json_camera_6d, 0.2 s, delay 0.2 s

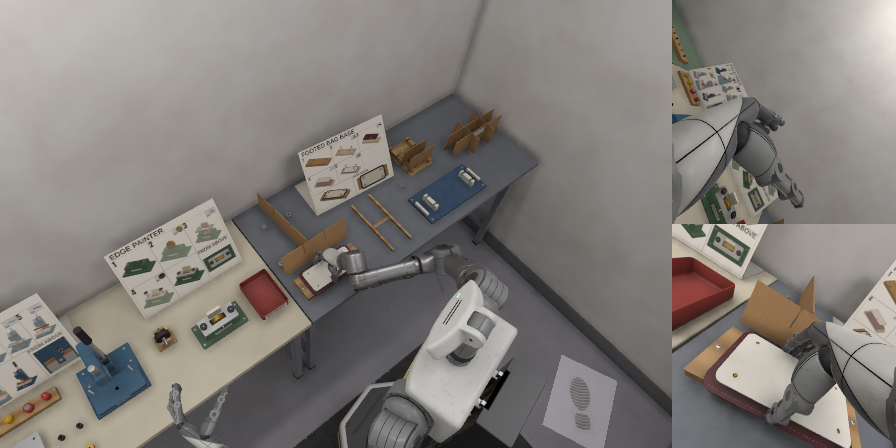R -42 184 1901, -15 58 80, -62 -68 39, 92, tips 10 -4 134, 25 104 136, 6 104 135, -10 103 131. L -338 416 1201, 6 -92 39, 100 6 -1, 104, tips 9 10 133, 25 -112 135, 7 -113 135, -11 -113 131. Base. Camera 1735, 4 -54 -84
{"right": {"position": [-0.042, 0.184, 1.901], "rotation": [-0.770, 0.440, -0.462, -0.621, -0.683, 0.385], "gripper": 0.092, "thumb": [0.010, -0.004, 0.134], "index": [0.025, 0.104, 0.136], "middle": [0.006, 0.104, 0.135], "ring": [-0.010, 0.103, 0.131]}, "left": {"position": [-0.338, 0.416, 1.201], "rotation": [0.012, -0.392, -0.920, 0.998, 0.059, -0.012], "gripper": 0.104, "thumb": [0.009, 0.010, 0.133], "index": [0.025, -0.112, 0.135], "middle": [0.007, -0.113, 0.135], "ring": [-0.011, -0.113, 0.131]}, "base": [0.000, 0.000, 0.000]}

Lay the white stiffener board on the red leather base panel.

{"right": {"position": [-0.042, 0.185, 1.901], "rotation": [-0.770, 0.440, -0.462, -0.622, -0.681, 0.388], "gripper": 0.094, "thumb": [0.010, -0.005, 0.134], "index": [0.025, 0.105, 0.136], "middle": [0.006, 0.106, 0.135], "ring": [-0.011, 0.105, 0.131]}, "left": {"position": [-0.338, 0.416, 1.201], "rotation": [0.014, -0.392, -0.920, 0.998, 0.060, -0.011], "gripper": 0.104, "thumb": [0.009, 0.010, 0.133], "index": [0.025, -0.112, 0.135], "middle": [0.007, -0.113, 0.135], "ring": [-0.011, -0.113, 0.131]}, "base": [0.000, 0.000, 0.000]}
